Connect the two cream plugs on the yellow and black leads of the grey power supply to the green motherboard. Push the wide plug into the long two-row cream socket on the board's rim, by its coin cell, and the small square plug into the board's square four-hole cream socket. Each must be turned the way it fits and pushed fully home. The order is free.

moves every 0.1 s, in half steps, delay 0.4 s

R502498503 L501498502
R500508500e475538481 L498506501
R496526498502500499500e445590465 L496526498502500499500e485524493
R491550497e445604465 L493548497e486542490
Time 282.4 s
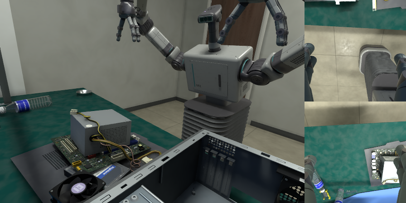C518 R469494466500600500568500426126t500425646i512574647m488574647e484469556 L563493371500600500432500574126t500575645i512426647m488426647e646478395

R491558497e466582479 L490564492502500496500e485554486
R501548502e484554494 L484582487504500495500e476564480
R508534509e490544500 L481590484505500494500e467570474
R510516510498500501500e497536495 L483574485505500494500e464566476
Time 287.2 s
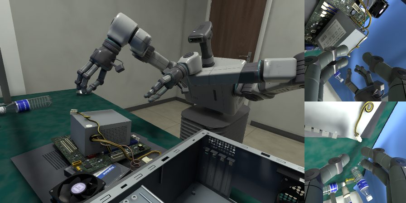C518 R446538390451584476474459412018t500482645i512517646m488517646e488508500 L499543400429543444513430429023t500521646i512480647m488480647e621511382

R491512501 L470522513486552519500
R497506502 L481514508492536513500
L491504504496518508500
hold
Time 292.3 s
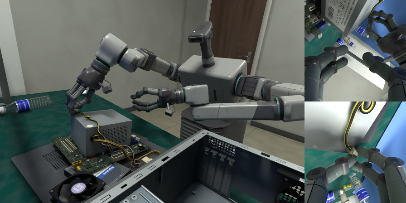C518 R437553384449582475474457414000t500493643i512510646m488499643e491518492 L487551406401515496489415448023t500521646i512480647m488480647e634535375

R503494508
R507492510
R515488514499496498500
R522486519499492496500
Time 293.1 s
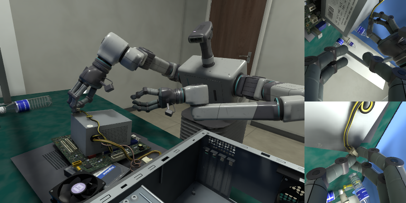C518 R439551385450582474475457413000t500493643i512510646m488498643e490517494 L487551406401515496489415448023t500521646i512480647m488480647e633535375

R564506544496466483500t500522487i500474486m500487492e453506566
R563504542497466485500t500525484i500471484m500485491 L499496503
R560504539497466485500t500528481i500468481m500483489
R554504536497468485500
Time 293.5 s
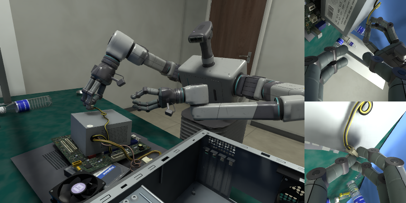C518 R449551391461585465487457411000t500493643i512510646m488498643e480512507 L487550406401515496489415448023t500521646i512480647m488480647e633535376

R539502529498478489500
R529500521499484491500t500523486i500472483m500488492
R517498510t500517491i500476487m500492496
Rt500512495i500480490m500496498
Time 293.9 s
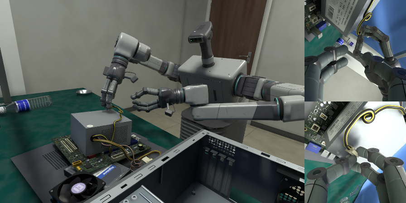C518 R462553399479587455504455411000t500494643i512509646m488496642e471513521 L486551406401515496489415448023t500521646i512480647m488480647e633535375

Rt500511495i500481490m500497498
Rt500512494
Rt500514493i500480490m500495497
hold
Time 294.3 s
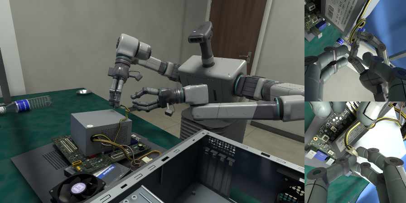C518 R467553402488587453510454412000t500494643i512509646m488497642e468515526 L486551406401515496489415448023t500521646i512480647m488480647e633535375

hold
hold
R500498500
hold
R500498500
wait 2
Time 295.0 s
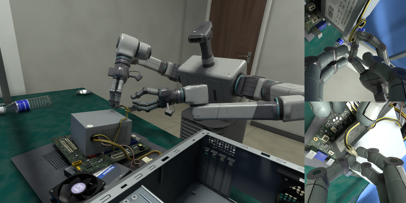C518 R467553402488588453510454412000t500493644i512509646m488497642e468515526 L486551406401515496489415448023t500521646i512480647m488480647e633535375

hold
L496500501501500502500t500497499i500502499m500502499
L488504501502500503500t500491497i500507498m500507498
L478510500503498508500t500496499i500503499m500503499
L470512499503498512500t500491497i500507498m500507498
L466514497503498512500t500504502i500498501m500498501
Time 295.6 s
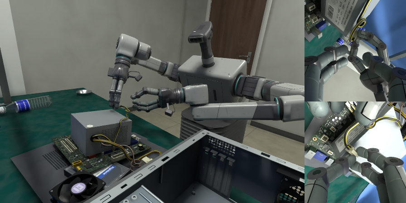C518 R467553402488588453510454412000t500493644i512509646m488497642e468515525 L486551406401515496489415448023t500521646i512480647m488480647e633535375

L466512497504498509500
L470506499503500508500
Rt500515493i500478489m500493497 L476498500i500496502e471516503
Rt500519490i500475487m500490495 L479496498499500503500
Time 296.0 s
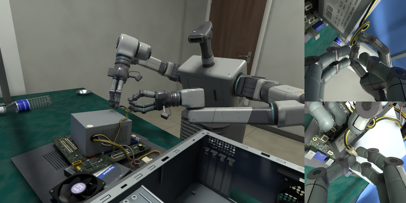C518 R467553402488588453510454412000t500493644i512509646m488497642e468515525 L482553406401511495494416446012t500514644i512485645m488485645e629541375

Rt500522487i500472484m500487492 L480492499
Rt500526484i500470482m500485491 L486496500
Rt500529480i500467479m500483488 L490494500
Rt500531477i500465476m500481486
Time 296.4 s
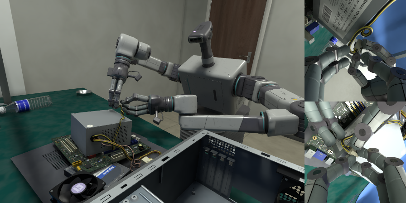C518 R467553402488588453510454412000t500493644i512509646m488497642e468515525 L476555405400506495498417444018t500518646i512483646m488483646e624547375

Rt500531478m500481487 L496494501i500501501
Ri500464476 L497494502
Li500502501
Li500502500
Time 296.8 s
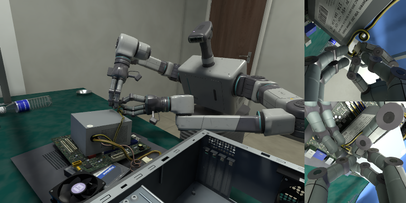C518 R467553402488587453510454412000t500494644i512509646m488495642e468515525 L473555404400505495498417444020t500519646i512481647m488483646e621547375

hold
hold
L501494502
L507494503498500501500t500503500i500498500m500497500
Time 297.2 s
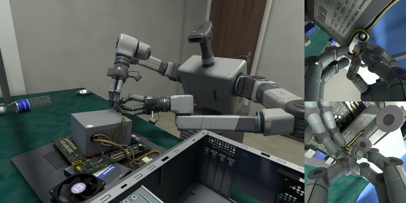C518 R467553402488587453510454412000t500494643i512509646m488494641e468515525 L473555404400505495499417444019t500519646i512482647m488483646e621547376

L513496505496500501500t500507500i500493500m500493501
L518496509493500500500i500493500m500494500
L522496511493500500500t500504500i500493500
L521496510494500499500i500494500
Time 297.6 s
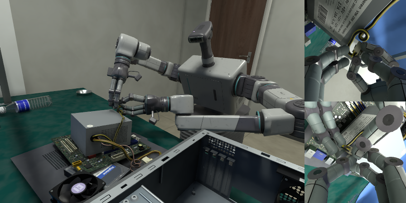C518 R467553402488587453510454412000t500494643i512509646m488494641e468515525 L473555404400505495499417444019t500519646i512482647m488483646e621547376

Rt500526483i500467478m500485490 L517498508i500499500m500499500
Rt500521488i500470482m500489493 L512498506497500499500i500501500
Rt500515492i500474485m500493496 L508498504i500502500
Rt500511495i500478488m500497498
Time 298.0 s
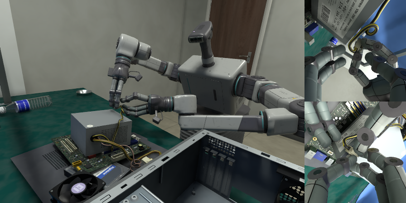C518 R467553402488588453510454412000t500494643i512509646m488494641e468515525 L477555406400505494499415448032t500525646i512475647m488477646e624546375

hold
hold
L494496502497498499500
L488496501494496499500
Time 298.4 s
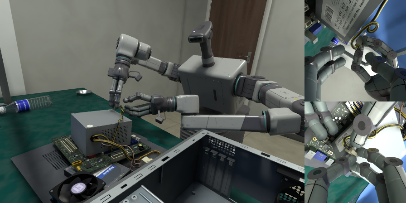C518 R467553402488588453510454412000t500493644i512508646m488495642e468515525 L479555406400505494498414449032t500525646i512475647m488476646e626546375

L482498502494496499500
L480498502493494497500t500497500i500503500m500502500
L481500501493494497500t500494500i500505500m500505500
L486496497i500505500
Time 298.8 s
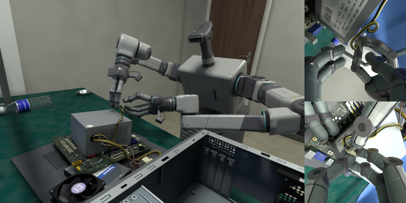C518 R467553402488588453510454412000t500492645i512508646m488496642e468515525 L478555406400506494498414450032t500525646i512476647m488476646e625546375

L492494498t500495500i500505500m500505500
L494492499t500495498i500503499m500503499
L494494499t500486495i500510497m500510497
L496494498t500497499i500502499m500502499
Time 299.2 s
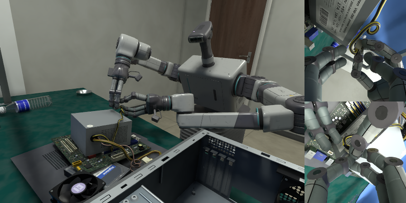C518 R467553402488588453510454412000t500492645i512508646m488496642e468515525 L474556406401507490499411454025t500521646i512479647m488479646e621544375

L497496499t500492497i500507498m500506498
L498496501t500506503i500498502m500497502
L498496501t500507503i500498502
Lt500508503i500497502
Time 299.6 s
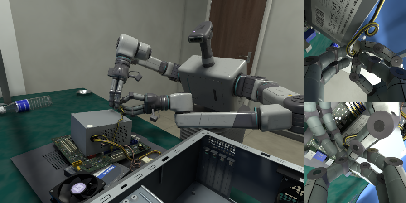C518 R467553402488588453510454412000t500492645i512508646m488496642e468515525 L473555405401506489499411454010t500513643i512485645m488486645e619543376

Lt500503501
Lt500500499i500500499
Lt500499499i500500499
Lt500499499
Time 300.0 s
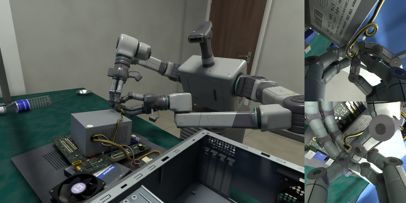C518 R467553402488588453510454412000t500492645i512508646m488496642e468515525 L472555405401507489499411453016t500517646i512484647m488485646e619543376

Lt500499500
hold
Lt500498500i500502500m500503500
Lt500495500i500504500m500505500
L500498500m500505500
L502498499t500495500i500504500m500505500
L502498499t500501500i500499500m500505500
Lt500501500i500499500m500505500
Lm500505500
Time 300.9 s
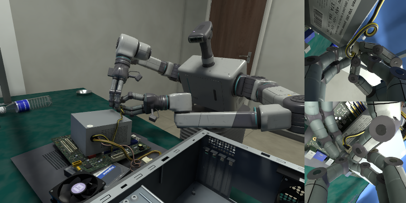C518 R467553402488588453510454412000t500492645i512508646m488496642e468515525 L472555405401507489499411453014t500516645i512485646m488486647e619543376

Lt500499500m500501500
Lt500493498i500505499m500504498
Lt500493497i500505498m500505497
Lt500492497i500506498m500506497
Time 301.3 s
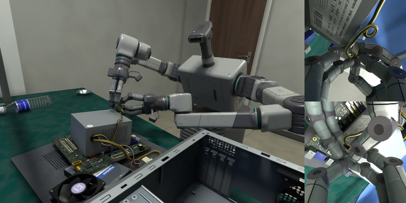C518 R467553402488588453510454412000t500492645i512508646m488496642e468515525 L472555404401507490499411454009t500515646i512485647m488491647e619543376

Lt500492497i500506498m500507497
Lt500492497i500507498
Lt500491497m500508497
Lt500490496i500508497
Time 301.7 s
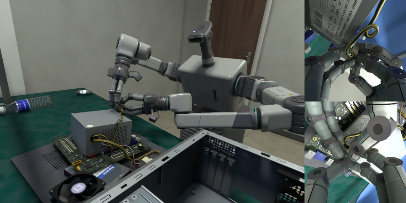C518 R467553402488588453510454412000t500492645i512508646m488496642e468515525 L472555404401507490499411454007t500513645i512486646m488492647e619543376

Rt500511495i500484492m500496498 Li500509497m500509496
Rt500504499i500495498m500499500 Lt500489495m500510496
Rt500499500i500501500m500501500 Lt500488494i500510496m500511495
Rt500499500i500501500m500501500 Lt500487494i500511496
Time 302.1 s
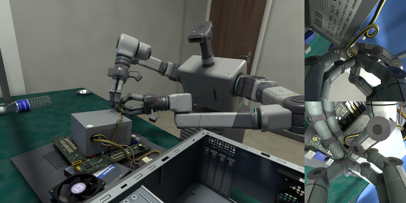C518 R467553402488588453510454412000t500492645i512508646m488496642e468515525 L472555404401507490499411454005t500512645i512486646m488493647e619543376

Rt500498500i500501500m500502500 Lt500487494m500512495
Rt500497500i500501499m500503500 Lt500487494i500513495m500511495
Rt500492501i500506500m500509501 Lt500487493m500510495
Rt500487501i500508500m500516503 Lt500486493i500515494m500510495
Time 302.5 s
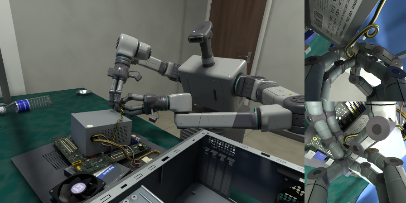C518 R467553402488588453510454412000t500491645i512509646m488497643e468515525 L472555404401507490499411454005t500511645i512486646m488493647e619543376

Rt500485501i500506500m500516503 Lt500485493i500516494
Rt500489500i500503500m500512502
Rt500499500m500507501 Lt500491496i500512496m500501499
Rt500503500m500504501 Lt500494498i500510497m500500501
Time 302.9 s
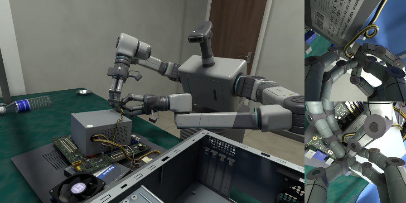C518 R467553402488588453510454412000t500491644i512511646m488499642e468515525 L472556404401507490499411454001t500509644i512485647m488497645e619544376

Lt500493497
Lm500501500
hold
hold
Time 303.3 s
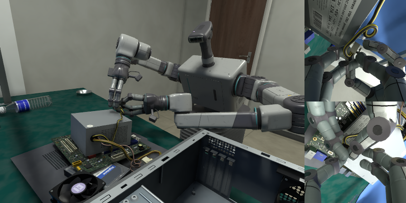C518 R467553402488588453510454412022t500477645i512517646m488515646e468515525 L472555404401507489499411454000t500509644i512485647m488501643e619543376

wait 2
R501496502
R501494502
R500490500
R497482499
R493474497e508494487
R490472500499498498500e506496491 L499494503505498497500
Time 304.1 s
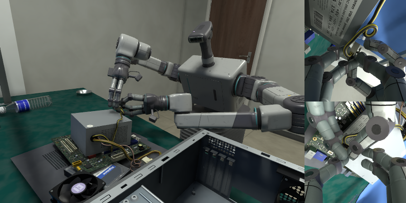C518 R467553402488588453510454412019t500481645i512517646m488517646e468515525 L472555404401507489499411453000t500510645i512485647m488500644e619543376

R489476505495496496500t500497500i500504500m500504500e498502501 L501492504512494492500
R484486519489494491500t500493500i500508500m500508500e484516526 L500490507521490485500
R477494530483492485500 L500492507530486480500
R471500539479490480500 L500486507535484476500t500491496i500512496m500502499e478432510
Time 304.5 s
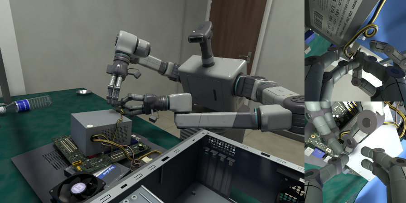C518 R466550401488587453510454412019t500481645i512517646m488517646e469514525 L472555404401507489499412453000t500510645i512485647m488500644e619543376

R470504545477488477500 L501488509536482475500t500489495i500513495m500504498
R471508546477486477500 L500486507538482474500t500487494i500515495m500505497
R475510544475486478500 L500490507538482474500t500485493i500516494m500507497
R479518541476488480500 L502488506538482474500t500487494i500515495m500505498
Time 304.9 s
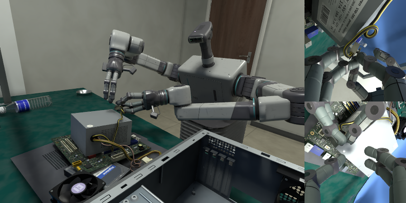C518 R462548404497584445510446417032t500475645i512524646m488524646e466516530 L472554405403520484494421439000t500510645i512485647m488500644e617536376

R483524539479488480500e488548550 L502490506536482475500t500489495i500514495m500503499
R487532538479488480500 L502488506537480477500t500492496i500512496m500501499
R490534538479488480500 L500492507535480481500t500489495i500514495m500503498
R492540537479490480500 L502500506535476491500t500487494i500515494m500505497
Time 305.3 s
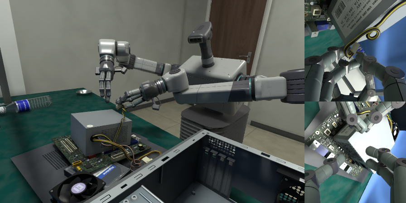C518 R457550413515572433508431428034t500474645i512525646m488525646e460526545 L472553406411541481490441419000t500509644i512485647m488502644e613523379

R490538536480490482500 L501508504531472503500t500492497i500511497m500501500
R493534532481490484500 L500516507528468512500i500511496e482528495
R494524526485492486500 L500518507525466519500e477536494
R496516519490494490500 L501520509523464523500e472544495
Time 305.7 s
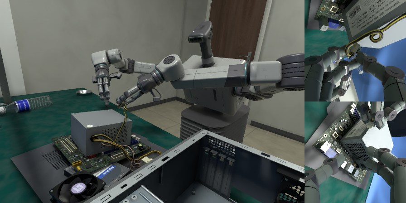C518 R454557420530559425503421439034t500474645i512525646m488525646e458536557 L472552407420558482495465406000t500509645i512485647m488501644e610514383

R500506510495496496500 L500518507523464523500e472548495
R504498502497498499500 L500518510523464523500t500490496i500512496m500503499e466546499
R503500501 L500522510523462523500t500491496i500511496m500502499e464546500
L498520508523462523500t500489495i500513496m500503498e462542504
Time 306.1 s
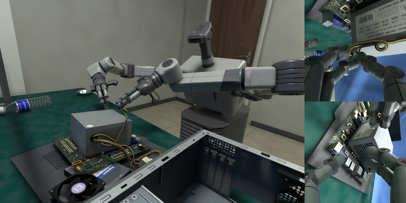C518 R452563426540545420497414449034t500474645i512525646m488525646e458546565 L472556408420555475520485403000t500510645i512485647m488501644e607518382

L498518508523464523500t500490495i500512496m500502499
R504494502 L500518507523464523500t500488494i500514495m500504498
L498520508522464521500t500486493i500515494m500505497
L496522505517464518500t500484492i500517494m500507497
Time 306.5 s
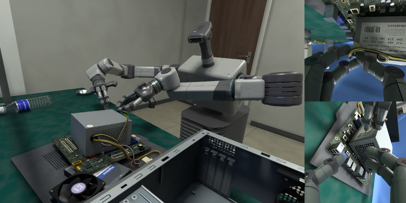C518 R452564427542544420497413451034t500474645i512525646m488525646e458547566 L471560409420547462545505411000t500510645i512485647m488501644e601526382

L495524503511468509500t500482491i500518493m500508496
L496528501504472502500t500484492i500517493m500506497e452516526
L494526499501476497500t500490495i500513495m500501499
L495520496499482496500t500491496i500511496m500500499
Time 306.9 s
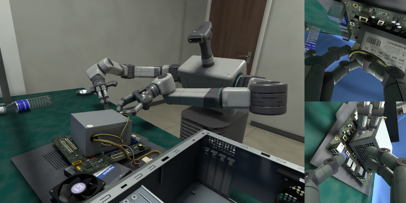C518 R452564427542544420497413451034t500474645i512525646m488525646e458547566 L471565410425542450563527427000t500510645i512485647m488502644e594534383

L498512497499488496500
L501504497t500491496m500501500
hold
hold
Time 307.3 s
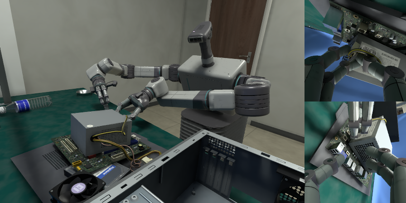C518 R452564427542544420497413451034t500474645i512525646m488525646e458547566 L469570410435543437575530441000t500510645i512485647m488502644e585537388

hold
hold
hold
R504496499 L503498498
hold
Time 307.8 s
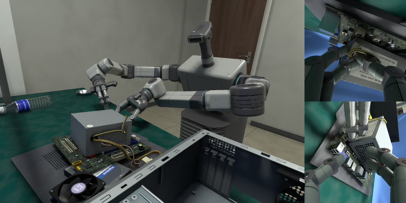C518 R452564427542544420497413451034t500474645i512525646m488525646e458547566 L469572409438544435578528444000t500510645i512485648m488501644e582538390

L504498499
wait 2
L502500499503500501500
L502502499506500498500
L501506497511500498500
L501508497511500498500
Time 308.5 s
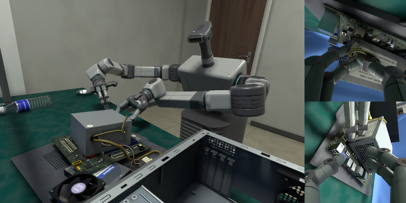C518 R453564427542544420497413451034t500474645i512525646m488525646e458547566 L469572409438544435578528444000t500510645i512485648m488501644e582538390

L502510496509500499500
L502508499506500498500
L503504501
L502502503
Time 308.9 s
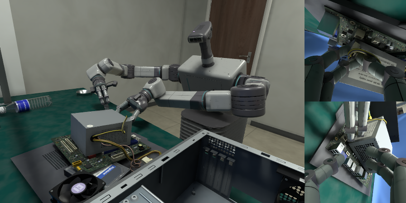C518 R453564427542544420497413451034t500474645i512525646m488525646e458547566 L469573409438547437578529445000t500510645i512485648m488501644e583539389

L502500503
L502498506503500501500
L502496503506500498500
L503496501509500496500
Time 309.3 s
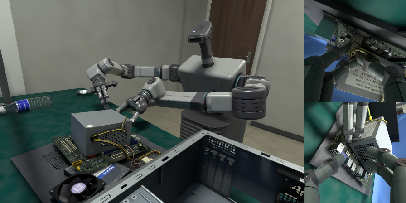C518 R453564427542544420497413451034t500474645i512525646m488525646e458547566 L469575409439550439579531446000t500510645i512485648m488501644e583540389

L501496497514498495500
L499498496517498496500e502498499
L501498494518498495500
L501498494517498493500
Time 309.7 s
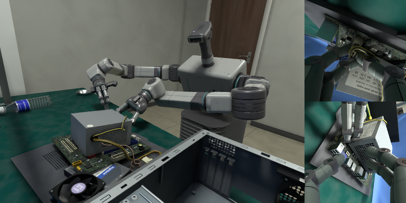C518 R453564427542544420497413451034t500474645i512525646m488525646e458547566 L469576409439552440579531447000t500510645i512485648m488501644e583541389

L501498497515500494500
L501498497514500495500
L502498496512500497500
L501498494514500495500
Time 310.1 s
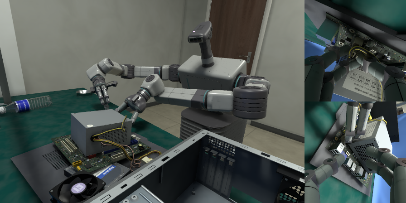C518 R453564427542544420497413451034t500474645i512525646m488525646e458547566 L468576409442560445581534451000t500510645i512485648m488501644e584540388

L501500494513500494500
L499500496513500494500
L501502497509500496500
L501502497508500497500t500489495i500513495m500503498
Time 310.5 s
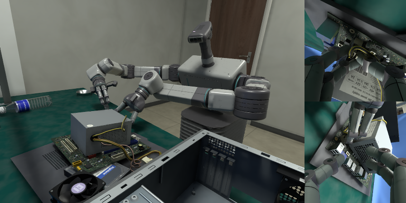C518 R453564427542544420497413451034t500474645i512525646m488525646e458547566 L468577408444568452582536455000t500510645i512485648m488501644e584540388

Lt500487494i500515494m500505497
Lt500485493i500517494m500506497
L502502499t500483492i500518493m500507497
Lt500482490i500520492m500508495
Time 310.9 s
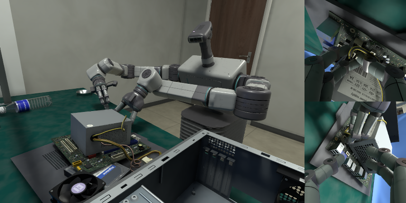C518 R453564427542544420497413451034t500474645i512525646m488525646e458547566 L468577407447573458583536458000t500509645i512485648m488501644e585540388

Lt500481490i500521491m500509495
hold
Lt500478488i500523490m500511494
R508498504 L502498499t500474483i500527487m500514491
